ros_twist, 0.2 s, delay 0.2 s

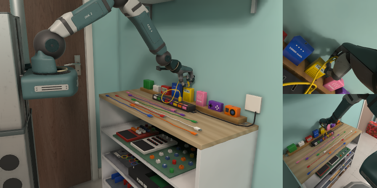R 741 127 108, 35 -1 -94, 91 24 34, 2, tips 17 34 107, 18 57 108, 7 45 63. Base. Camera 89 -1000 376, 31 92 -24, 95 -32 1

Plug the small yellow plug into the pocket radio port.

twist: {linear: {x: 0.000, y: 0.001, z: 0.023}, angular: {x: 0.00, y: 0.00, z: 0.00}}
gripper: {position: 0.000}
thumb: {thumb_x: 0.000, thumb_y: 0.000, thumb_z: 0.000}
index: {index_x: 0.000, index_y: 0.000, index_z: 0.000}
middle: {middle_x: 0.000, middle_y: 0.000, middle_z: 0.000}
cmd_vel: {linear: {x: 0.000, y: 0.000}, angular: {z: 0.00}}
